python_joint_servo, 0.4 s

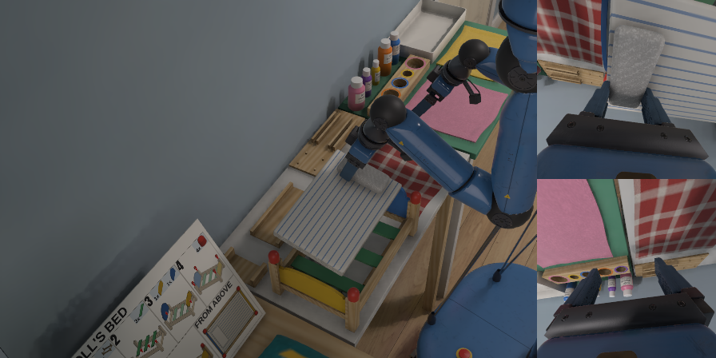R joints -17 -11 118 -3 -78 7, 459 -110 129, 49 9 -87, -18 98 0, 94. L joints 14 -10 137 4 -105 -3, 407 283 216, 38 3 -93, -16 99 -3, 55. Torso joints 741. Base. Camera -254 1136 1312, 52 -46 -72, -72 -68 -9
right.servo_j([-0.305, -0.188, 2.067, -0.061, -1.360, 0.122])
right.gripper.move(0.094)
left.servo_j([0.246, -0.175, 2.391, 0.065, -1.831, -0.046])
left.gripper.move(0.055)
torso.move(0.741)
base.move(0.000, 0.000, 0.000)

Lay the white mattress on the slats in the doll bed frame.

right.servo_j([-0.305, -0.187, 2.065, -0.062, -1.359, 0.122])
left.servo_j([0.292, -0.328, 2.416, 0.094, -1.653, -0.085])
left.gripper.move(0.045)
